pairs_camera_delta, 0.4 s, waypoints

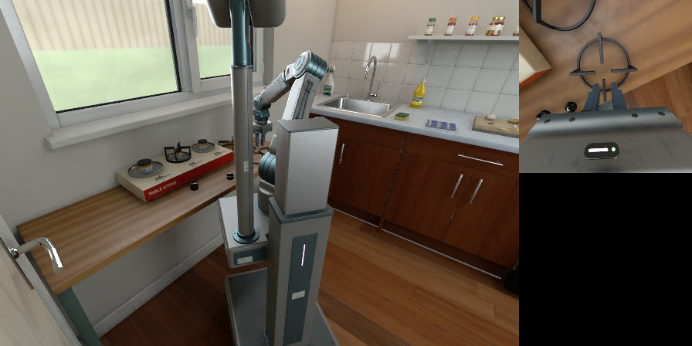R 2 -156 1337, -5 83 55, 90 -21 40, 20. Base. Camera 605, 0 -88 -48

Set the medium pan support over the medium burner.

position x=-1 y=+36 z=+12 rotation rx=+0.0 ry=+0.6 rz=+0.4 | base forward=+0 left=+0 turn_left=+0.0
